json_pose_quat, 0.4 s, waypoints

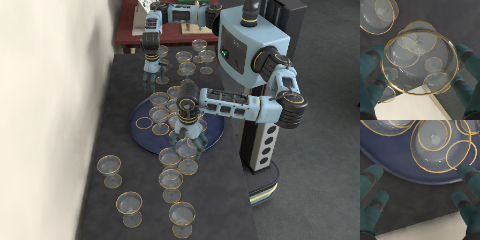R 426 -145 167, 0 0 -100, 71 70 0, 83, tips 19 -50 131, 19 50 131, -19 49 131, -19 -49 131. L 483 344 245, 0 1 -100, -62 78 1, 71, tips 19 44 131, 19 -43 132, -19 -44 132, -19 43 132. Base. Camera 803 1015 1080, -29 -67 -69, -91 41 -1
{"right": {"position": [0.426, -0.145, 0.167], "rotation": [0.001, 0.385, 0.923, 0.001], "gripper": 0.083, "thumb": [0.019, -0.050, 0.131], "index": [0.019, 0.050, 0.131], "middle": [-0.019, 0.049, 0.131], "ring": [-0.019, -0.049, 0.131]}, "left": {"position": [0.483, 0.344, 0.245], "rotation": [0.001, -0.329, 0.944, 0.004], "gripper": 0.071, "thumb": [0.019, 0.044, 0.131], "index": [0.019, -0.043, 0.132], "middle": [-0.019, -0.044, 0.132], "ring": [-0.019, 0.043, 0.132]}, "base": [0.000, 0.000, 0.000]}

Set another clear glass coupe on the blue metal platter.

{"right": {"position": [0.395, -0.265, 0.154], "rotation": [-0.002, 0.548, 0.836, -0.003], "index": [0.019, 0.049, 0.131], "ring": [-0.019, -0.050, 0.131]}, "left": {"position": [0.531, 0.181, 0.244], "rotation": [0.002, -0.193, 0.981, 0.000], "gripper": 0.056, "thumb": [0.019, 0.035, 0.131], "index": [0.019, -0.031, 0.131], "middle": [-0.019, -0.030, 0.131], "ring": [-0.019, 0.030, 0.132]}}
